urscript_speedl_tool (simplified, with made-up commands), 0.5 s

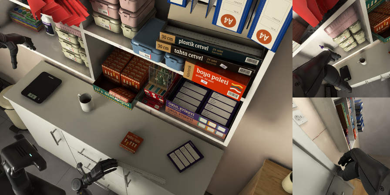R -169 1466 626, 91 17 38, 16 -98 6, 13, tips 15 34 123, 21 61 125, 4 64 125, -12 64 122, -28 66 109. L -505 862 835, 0 100 0, -42 0 -91, 96, tips 15 12 123, 21 -106 124, 4 -106 125, -13 -107 122, -28 -104 102. Camera 1470, 0 81 59, 100 0 0

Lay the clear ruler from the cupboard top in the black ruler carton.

right: speedl(in_tool([0.004, -0.001, 0.003, 0.00, 0.00, 0.00]), a=5)
right: rq_move(255)
right: set_thumb([0.003, 0.041, -0.010])
right: set_index([0.000, -0.020, -0.006])
right: set_middle([0.000, -0.012, -0.004])
right: set_ring([0.000, -0.012, 0.000])
right: set_little([0.000, -0.012, 0.000])
left: speedl(in_tool([0.000, 0.000, 0.000, 0.00, 0.00, 0.00]), a=5)
left: rq_move(0)
left: set_thumb([0.000, 0.000, 0.000])
left: set_index([0.000, 0.000, 0.000])
left: set_middle([0.000, 0.000, 0.000])
left: set_ring([0.000, 0.000, 0.000])
left: set_little([0.000, 0.000, 0.000])
